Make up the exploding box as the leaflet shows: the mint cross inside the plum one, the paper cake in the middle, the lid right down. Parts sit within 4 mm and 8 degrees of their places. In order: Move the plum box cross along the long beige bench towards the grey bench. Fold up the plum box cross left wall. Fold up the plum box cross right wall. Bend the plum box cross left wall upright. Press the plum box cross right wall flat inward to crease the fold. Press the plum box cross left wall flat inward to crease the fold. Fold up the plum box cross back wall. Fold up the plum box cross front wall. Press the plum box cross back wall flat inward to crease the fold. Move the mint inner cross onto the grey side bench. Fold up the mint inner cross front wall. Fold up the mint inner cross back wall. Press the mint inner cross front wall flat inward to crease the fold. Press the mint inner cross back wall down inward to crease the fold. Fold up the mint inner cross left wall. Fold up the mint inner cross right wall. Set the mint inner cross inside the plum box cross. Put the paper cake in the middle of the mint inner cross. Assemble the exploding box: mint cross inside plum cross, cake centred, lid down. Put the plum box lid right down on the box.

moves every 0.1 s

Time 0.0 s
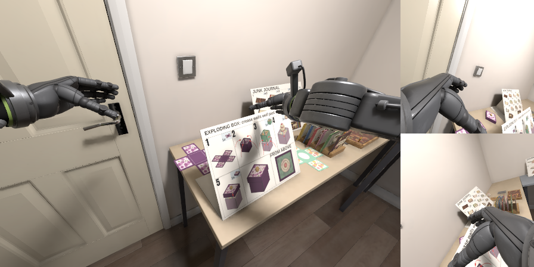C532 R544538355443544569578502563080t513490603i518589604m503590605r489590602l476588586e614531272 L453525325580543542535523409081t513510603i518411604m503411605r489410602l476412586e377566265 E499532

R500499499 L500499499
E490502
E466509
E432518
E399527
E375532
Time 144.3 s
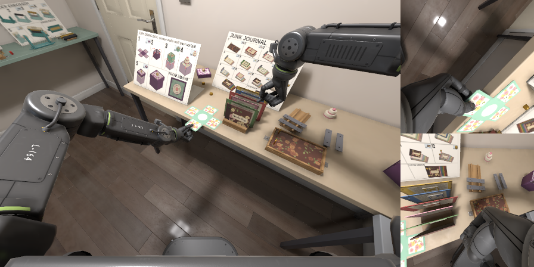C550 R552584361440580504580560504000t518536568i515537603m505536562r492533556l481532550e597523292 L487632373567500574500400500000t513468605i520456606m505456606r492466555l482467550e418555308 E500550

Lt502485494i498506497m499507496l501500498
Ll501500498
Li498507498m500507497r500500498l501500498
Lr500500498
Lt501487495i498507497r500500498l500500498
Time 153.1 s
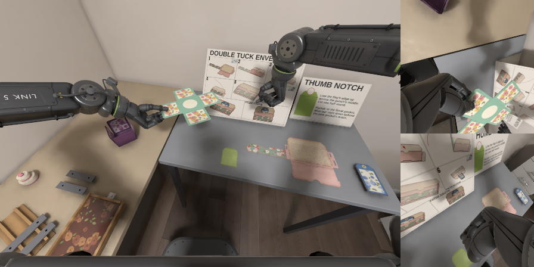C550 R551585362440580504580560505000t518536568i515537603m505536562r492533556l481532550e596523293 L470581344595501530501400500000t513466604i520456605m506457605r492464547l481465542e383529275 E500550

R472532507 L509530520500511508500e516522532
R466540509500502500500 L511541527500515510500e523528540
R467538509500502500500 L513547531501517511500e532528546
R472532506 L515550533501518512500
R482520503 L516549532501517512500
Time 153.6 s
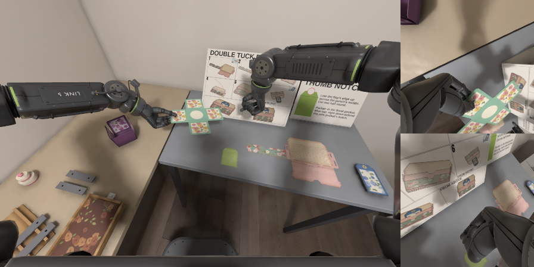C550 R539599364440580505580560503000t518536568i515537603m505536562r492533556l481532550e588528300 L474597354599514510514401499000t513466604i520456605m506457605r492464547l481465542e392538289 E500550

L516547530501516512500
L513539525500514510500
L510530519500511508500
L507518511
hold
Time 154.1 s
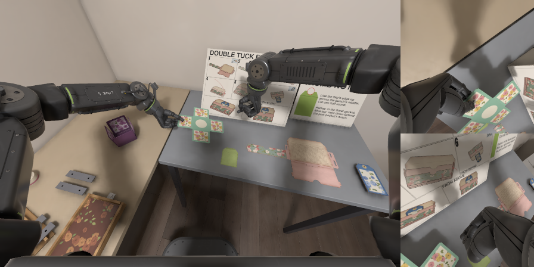C550 R538601365440580505580560502000t518536568i515537603m505536562r492533556l481532550e586529302 L478611362597525493525403496000t513466604i520456605m506457605r492464547l481465542e406547302 E500550

L501503501
hold
R500500499
hold
hold
hold
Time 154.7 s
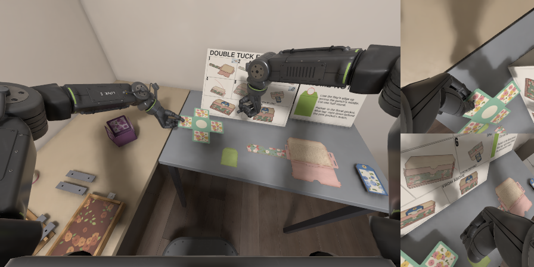C550 R538601365440580505580560502000t518536568i515537603m505536562r492533556l481532550e586529302 L478612363596525494525403495000t513466604i520456605m506457605r492464547l481465542e407547303 E500550

L501499499
R501499499
hold
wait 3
R490504498 L500510498501500500500
R478508499 L500520498501500501500
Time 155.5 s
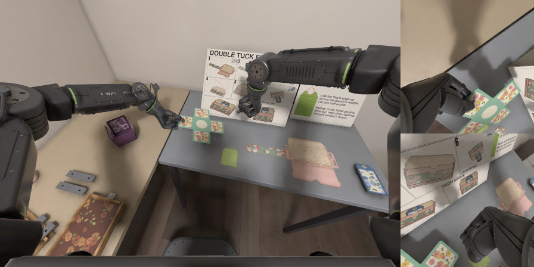C550 R537601365440580505580560502000t518536568i515537603m505536562r492533556l481532550e586530302 L478613363596526494525403495000t513466604i520456605m506457605r492464547l481465542e407548303 E500550

R464514499 L500528498501500502500
R454518500 L500529499501500504500
R448520500e460511519 L501523499501500509500
R446521500e457512518 L502514499501500513500
R447523499e456515517 L503507498501500516500
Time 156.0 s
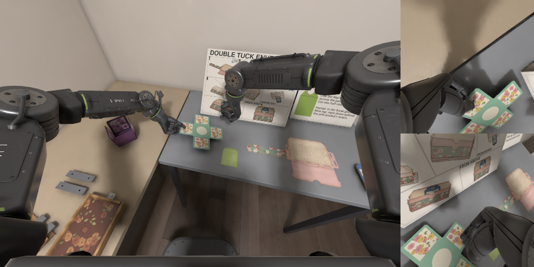C550 R519609365440580505580560502000t518536568i515537603m505536562r492533556l481532550e575533308 L479622362594534494534406494000t513466604i520456605m506457605r492464547l481465542e411551304 E500550

R450524499e458518515 L503503499501500518500e521483508
R456527499e462523512 L504502499500500519500e521486510
R462528500e469529510 L504502499500500519500e521490508
R468530499 L504501499500500518500e519494507
R473530499 L504501499501500517500e518497507
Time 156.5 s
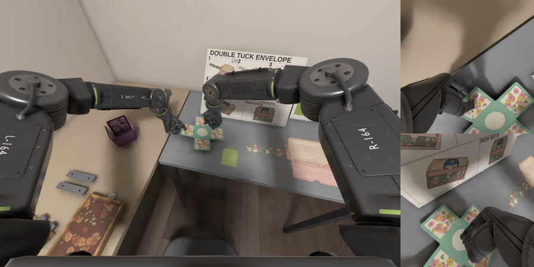C550 R503620365440580504580560502000t518536568i515537603m505536562r492533556l481532550e561541313 L480625362583556494555417494000t513466604i520456605m506457605r492464547l481465542e418545307 E500550

R480526499 L503501499501500512500
R486521499
R492517499
R495515499 L501499499
R498514498
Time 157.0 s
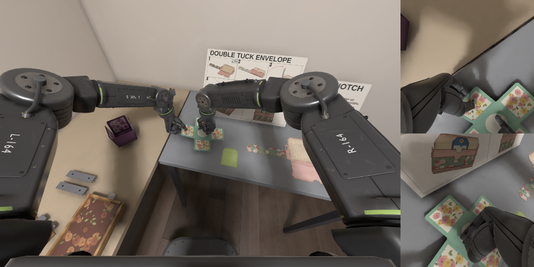C550 R498628365440580505580560502000t518536568i515537603m505536562r492533556l481532550e554548314 L480625362578562494562422493000t513466604i520456605m506457605r492464547l481465542e421544308 E500550

R499513499e497515500 Le502503501
hold
R500506499i499503501
R501502499t500501500i499504502
Ri499505502
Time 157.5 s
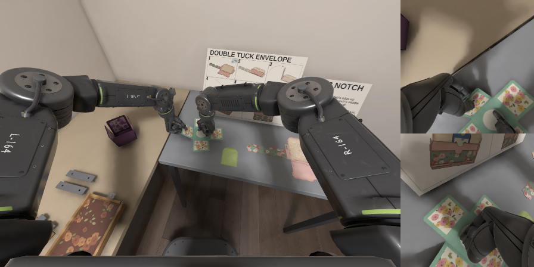C550 R497630366440580505580560503000t518536568i515535603m505536562r492533556l481532550e554551314 L480625362578562494562422493000t513466604i520456605m506457605r492464547l481465542e421544309 E500550

hold
Ri499507503
Lt500490496i499504498m499506497
Ri498508503 L501497500t500497499i500502499m499502499
Ri498511504 L503495500t500501500i500499500m500499500
Ri498512504 Lt500501500i500499500
Ri498511503 L502496500500499500500t500502500i500498500m501498500
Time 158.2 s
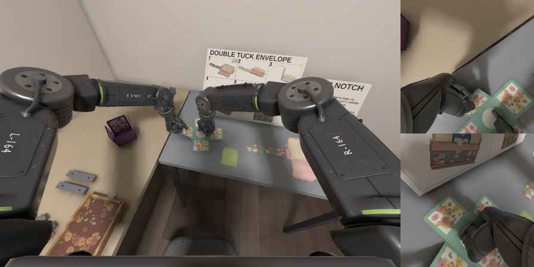C550 R498630366440580505580560503000t518537568i515535603m505536562r492533556l481532550e554551314 L481624363578562494562422493000t513467604i520455606m506455605r492464547l481465542e421544309 E500550

Ri498512504 L502496500499496500500t500502500i500498500m500498500
Ri497514504 L503495500499493499500t500506500i500493500m500493500r500501501l500501501
L502491500499493501500t500506500i499493500m499492500l501502502
Ri497514504 L502488500499495503500t500505500m499493500r500500504l501502505
Ri497514504 L503484501501498506500r500501503l500501503
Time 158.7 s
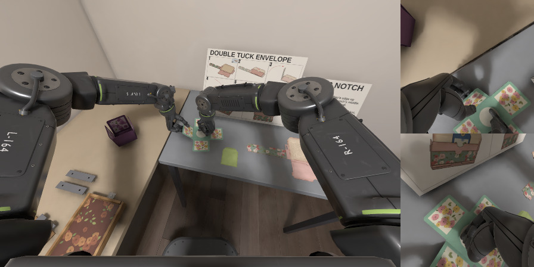C550 R498630366440580505580560503000t518537568i515536603m505536562r492533556l481532550e554551314 L481622363578563499563422499014t513473604i520447606m506447605r492465548l482466544e422542309 E500550

Ri497514504 L507482501502500508500m500499500r500501506e510490502
Ri497516504 L512482501502500508500t500501500l500500501e513492503
L516483501502500506500r500500503e515494504
Ri497518505 L519487501502500505500r500500502l501500501e518494504
Ri497518505 L520490500502500504500l500500501e520493504
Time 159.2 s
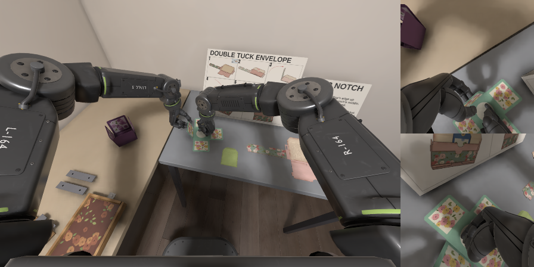C550 R497630366440580505580560503000t518537568i515538603m505536562r492533556l481532550e554551314 L485616364572570500570428497016t513475604i520446606m506446606r492466554l482467547e426538310 E500550

Ri497515504 L521493499502500504500m500501500l500500501e519495503
Ri497516504 L521496499502499504500r500500501l500500501e520496503
Ri498513504 L521498499502500503500l500500501
Ri498511504 L521500498502500502500l500500501
L516500499l500500501e511506503
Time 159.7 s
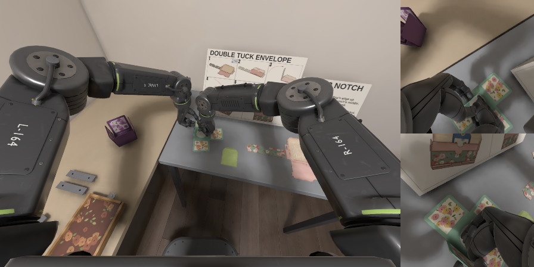C550 R498631366440580505580560503000t518538567i515537602m505536562r492533556l481532550e554551314 L493614364569573502573432495015t512474604i520446606m506446606r492466555l482467549e433536311 E500550

Ri498510504 L512499499e506509503
L509497499l501500501e503508502
R499500498t500498501i498508504 L507493499t504502501
R499498498 L504489499
R499495498i499507503 L499485499t504501501m499504499
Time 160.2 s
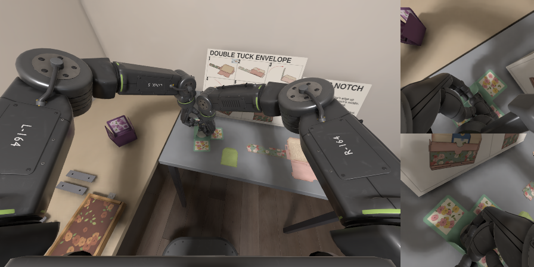C550 R498631366439579505579561502000t518538567i515536603m505536562r492533556l481532550e555551314 L496613364568573503573432495019t512476604i520445606m506443606r492466556l482467550e434537311 E500550

R499489498i499505502 L491481500500500502500t503500501m499505498
R501484498i499505501 L482477501500500504500
R513481498 L475473502500499506500t500501500m500500499
R527480498i500499500 L471471502500499507500t499500500
R543482497500501500500t500501500 L472472502500499506500m501499501
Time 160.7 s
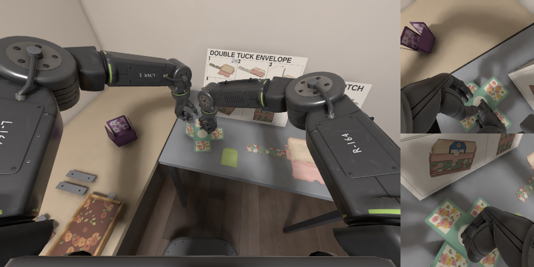C550 R501625365440580505580560502000t518536568i515540604m505536562r492533556l481532550e558548313 L489604365564576503576436495016t514476605i520446606m505447604r492466556l482467550e430531309 E500550

R555483497499501501500 L476475502500500506500t498499500
R562489497498500504500e551492488 L483483501
R564496498497500506500
R559506498497500506500
R549514498
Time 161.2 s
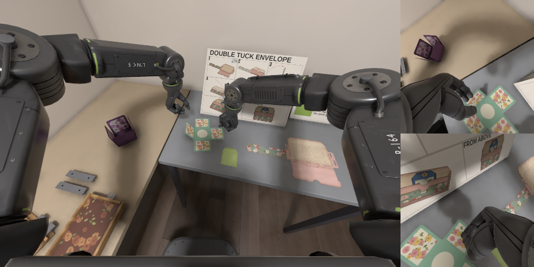C550 R522621365436577504577564501000t518537568i514541605m505536562r492533556l481532550e577544309 L482598365560580503580440495016t512475605i520446606m506446606r492466556l482467550e427528307 E500550

R532519498498500502500
R516521498499499501500
R505515499
hold
hold
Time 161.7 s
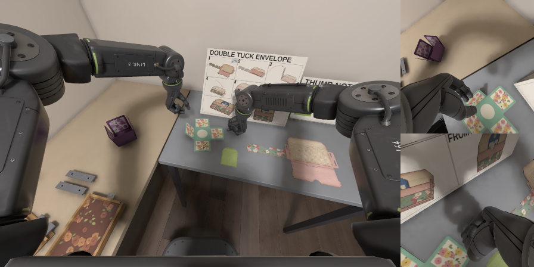C550 R530628365434575502575566500000t518537568i514541605m505536562r492533556l481532550e582549307 L482598365560580503580440495016t512475605i520446606m506446606r492466556l482467550e427528307 E500550

hold
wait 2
Lt512495499i501489501m500496501r500501501
Lt533481492i503467498m500477504r500500514l500501505
Lt542466480i503450489m499451499r497478540l497495524
Lt532454467i502446477m498440487r494434539l490467537
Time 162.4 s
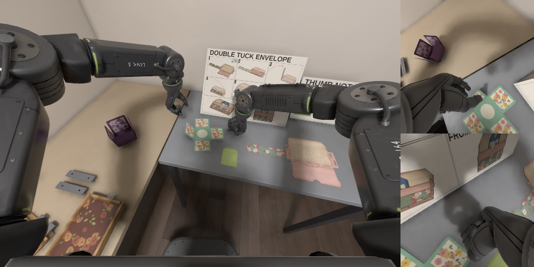C550 R530628365434575502575566500000t518537568i514541605m505536562r492533556l481532550e582549307 L482598365560580503580440495027t542460600i522417605m506425610r492466571l484467557e427528307 E500550

Lt505452462i500467482m498449478r493417516l482436521
Lt492468474i499484488r497434491l483438502
Lt492486489i499495495m499492494l495459486
Lt499501501i497505505m499506505r500491493
Lt498512508i492530519m499541517r500515509l502502501
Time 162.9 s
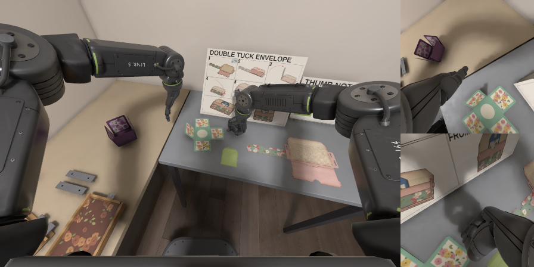C550 R530628365434575502575566500000t518537568i514541605m505536562r492533556l481532550e582549307 L482598365560580503580440495023t551416564i521383586m504377592r486383586l465401575e427528307 E500550

Lt490523511i493558522m500575500r503556512l506533513
Lt478533507i496567513m502575472r506580486l513562498
Lt471538497i499547503m502549457r506565459l514560474
Lt478527495m502517468l506537466
Lt488514494r501506477l503510475
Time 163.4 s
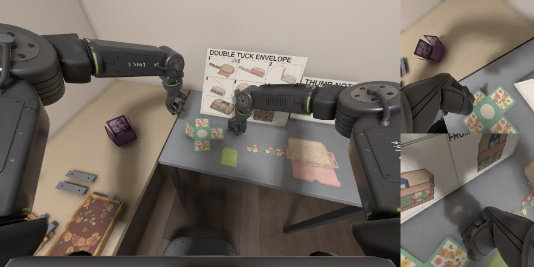C550 R530628365434575502575566500000t518537568i514541605m505536562r492533556l481532550e582549307 L482598365560580503580440495000t524457571i514453606m505463566r492466563l478468560e427528307 E500550

Lt495505497i500503499m500501496l503500493
L502501499t498501498i500504499r500500498l501500496
L510511498500499500500t499501499i500503499l501499497
L521524498t499501499r500500499
L532539497500498500500
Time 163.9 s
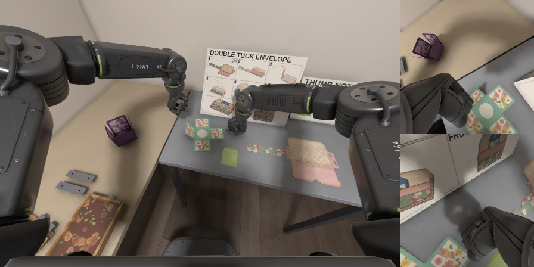C550 R530628365434575502575566500000t518537568i514541605m505536562r492533556l481532550e582549307 L485600365560580503580440496000t518462568i514459605m505464562r492466556l481467550e429529308 E500550

L538548497500498500500e533535514
L539552498e536540513
L535551498
L528544498501499500500
L520536498
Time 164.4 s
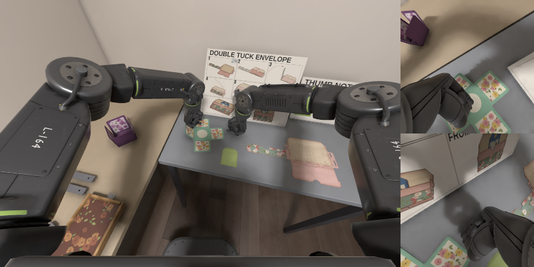C550 R530629365434575502575566500000t518537568i514541605m505536562r492533556l481532550e582549307 L499619365560580504580440498000t518463568i514459605m505464562r492466556l481467550e442542312 E500550

L513528498
L508522498e510521501
L504519498e505521501
L501517499e503520500
L499512499e502514500
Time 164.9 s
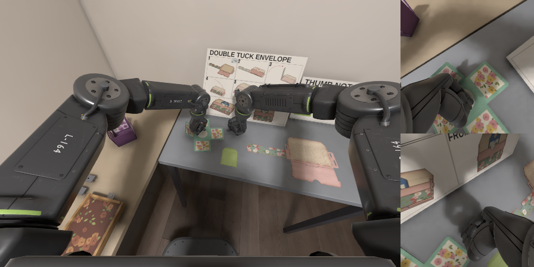C550 R530628365434575502575566500000t518537568i514541605m505536562r492533556l481532550e582549307 L502629365560580505580440498000t518463568i514459605m505464562r492466556l481467550e446550313 E500550

L499506499e501510500
Li500499500e501506500
R500500499
Li499497501
Li499496502
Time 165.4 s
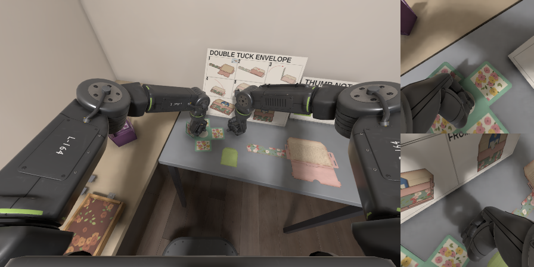C550 R530628365434575502575566500000t518537568i514541605m505536562r492533556l481532550e582549307 L502631365560580505580440498000t518463568i515465602m505464562r492466556l481467550e445552313 E500550

R499500499 Li499495502
R496503500500499500500 Li499495502
R493506502500498500500 Li499494502
R491506502500497500500 Li499494503
R492503501 Li499493503
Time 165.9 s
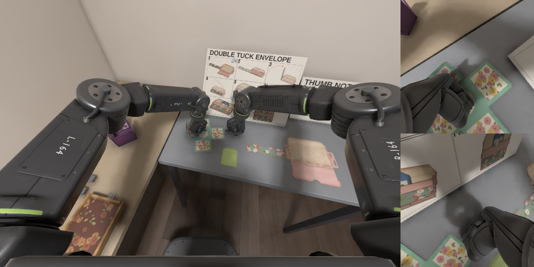C550 R529630365434575501575566501000t518537568i515539604m505536562r492533556l481532550e580550308 L502631365560580505580440498000t518463568i515464603m505464562r492466556l481467550e445552313 E500550

R493501500i500501500
R493501500 Li498491503
R494500500 Li498490503
R494500500i499503501
R495499499i499504502 Li498489503
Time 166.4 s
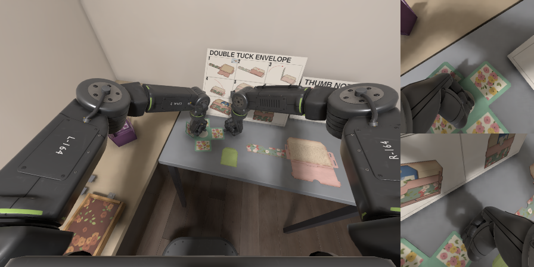C550 R527630366434575500575566502000t518537568i515539604m505536562r492533556l481532550e578551309 L502630365560580505580440498000t518463567i515464603m505464562r492466556l481467550e445552313 E500550

R496498499i499505502
R496496499i499504501 Li498488503
R496495499i500502501 Li498487503
R496492499i500501500
R496489499i500503501 Li498486503
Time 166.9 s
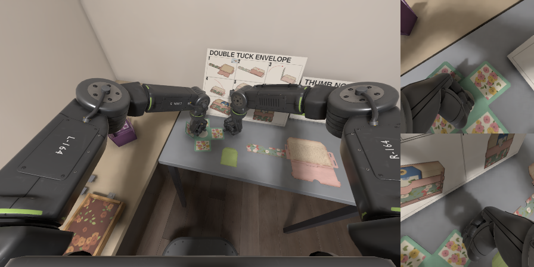C550 R526629366434575500575566502000t518537568i514543605m505536562r492533556l481532550e578550309 L502630365560580505580440497000t518463567i515463603m505464562r492466556l481467550e445552313 E500550

R495486499i500497499e497491501
R494485499 Li498488503
R493485499i501494498 Li498487503
R491485499i501494498
R489487499i501493498
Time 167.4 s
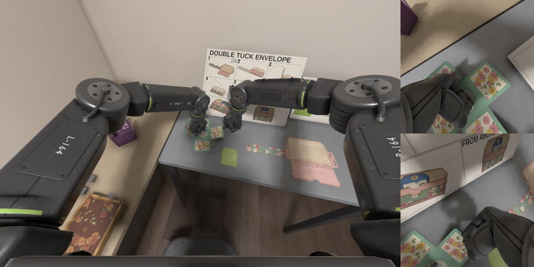C550 R524623366435576500576565502000t518537568i514544606m505536562r492533556l481532550e578546309 L502630365560580505580440498000t518463567i515463604m505464562r492466556l481467550e445552314 E500550

R490488500i501493498 Li497486503
R499492500
R511497500i501495498
R521507500 Li497486503
R525516499i500501500
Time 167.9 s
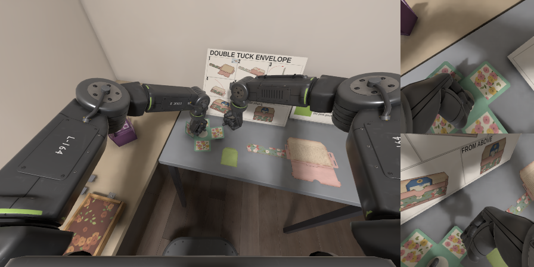C550 R526621366434575500575566502000t518537568i515537604m505536562r492533556l481532550e580545308 L503630365560580505580440497000t518463567i515463604m505464562r492466556l481467550e446552313 E500550

R517522499i499504501 Li497485504
R507523499i499503501
R500517499 Li497484504
Li497483504
Li497484504
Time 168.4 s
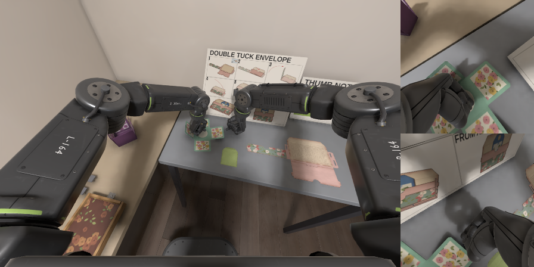C550 R530628366434575500575566502000t518537568i515539604m505536562r492533556l481532550e581550308 L502630365560580505580440497000t518463567i515462604m505464562r492466556l481467550e445552313 E500550

Li497483504
Li497483504
hold
R499500500 Li497483504
R496502499500501500500
R492503499
R489503498e492501504 Li497482503
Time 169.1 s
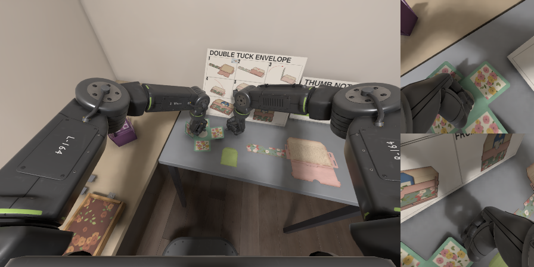C550 R529629366434575501575566502000t518537568i515539604m505536562r492533556l481532550e580550308 L502630366560580505580440497000t518463567i515461604m505464562r492466556l481467550e445552314 E500550

R488501499e490500503
R489497499e492498503
R491493500e492495503
R492487499501500500500e496493502 Li497482503
R491483499502500499500
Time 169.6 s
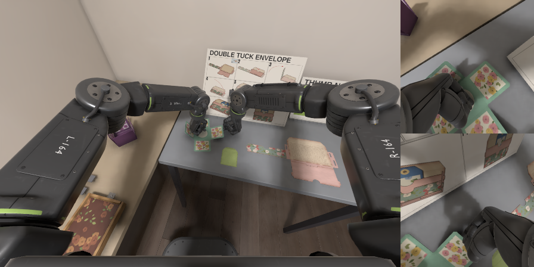C550 R525628366434575501575566502000t518537568i515539604m505536562r492533556l481532550e578549309 L502630366560580505580440497000t518463567i515461604m505464562r492466556l481467550e445552314 E500550

R489480499504500499500 Li497481503
R487479499504501499500
R484481499504500499500
R482482499504500499500i500502501 Li497481503
R480485499504500499500 Li497480503
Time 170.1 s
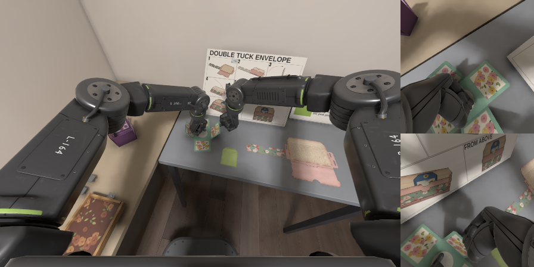C550 R520621365435576505576565505000t518537568i515540604m505536562r492533556l481532550e577544310 L502630366560580505580440497000t518463567i515461604m505464562r492466556l481467550e445552314 E500550

R478487500504500500500
R477491500503500500500
R475494499i500499500 Li496479503
R475497499
R476499499i500498499e481500505
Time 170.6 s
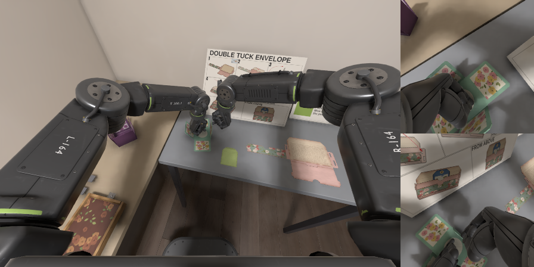C550 R511617366436576508576564507000t518537568i515541605m505536562r492533556l481532550e572542311 L503630366560580505580440497000t518463567i515461604m505464562r492466556l481467550e445552314 E500550

R482500500e482499505
R488499500e488499503 Li496478503
R492495500
R494491499
R496488499 L500501498
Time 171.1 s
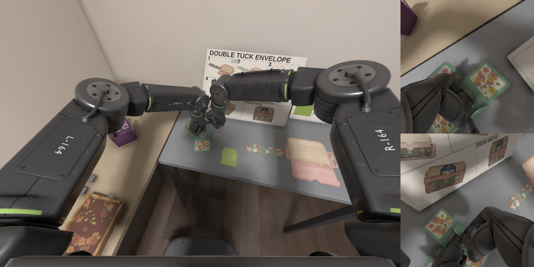C550 R506616366436576508577564507000t518537568i514541605m505536562r492533556l481532550e567541312 L502630366561579505580439497000t518462567i515461604m505464562r492466556l481467550e445552314 E500550

R501486499i500499500 L500497498t499501500i496477503
R511490499502500498500 L499491498
R522494499503500496500 L498485499
R531499498504501495500 L492477499
R535501498504501494500 L484470499i498485501
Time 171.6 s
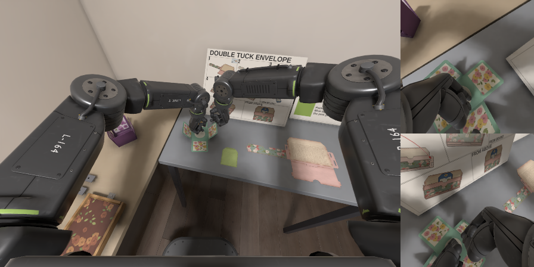C550 R511613365438578510578562508000t518537568i514540605m505536562r492533556l481532550e572538310 L502626365560580505580440498000t517463567i512445608m505464562r492466556l481467550e444549313 E500550

R535505498504501494500 L473464499501501501500i500501500
R533510498504501495500e516498494 L462464499503501501500t501500500i502511498
R527514498 L452472499505501501500i502514498
R521515498 L445482498507500502500i502511498
R512511499 L443494498508500502500i501506499
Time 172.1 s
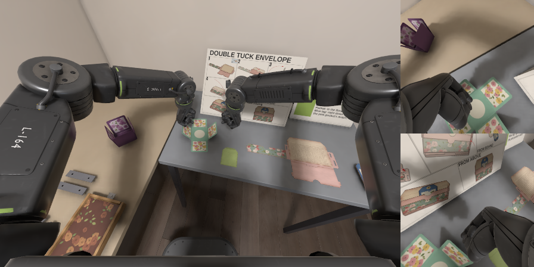C550 R524617365442580514582557510000t518537568i514540605m505536562r492533556l481532550e578538308 L488614365559580508581441494000t518463568i514454606m505464562r492466556l481467550e430540311 E500550

R506506499 L446502498508500502500i501506498
L458510498506500502500
L471514498
L485513498i500501500
L493508499i500501500
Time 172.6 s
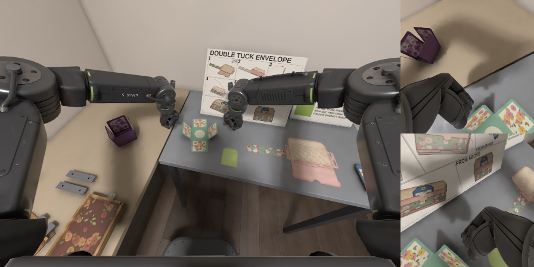C550 R525619365442581514582557510000t518537568i514540605m505536562r492533556l481532550e580539307 L472617365557581514582443490000t518463568i515460604m505464562r492466556l481467550e418539307 E500550

hold
Li500499500
Li500499500
hold
R499500499 L501500499
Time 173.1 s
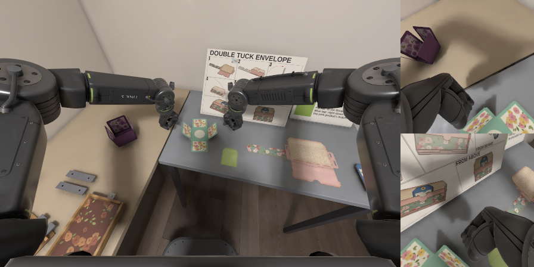C550 R525619365442581514582557510000t518537568i514540605m505536562r492533556l481532550e579539307 L472618365557581514582444490000t518463568i515462604m505464562r492466556l481467550e418539307 E500550

R492504498 L504504498i500499500
R484508497 L508508497e509504504
R481508497 L510508497i500499500e512503505
R482504498 L512505497i500499500
R486500498 L511500498
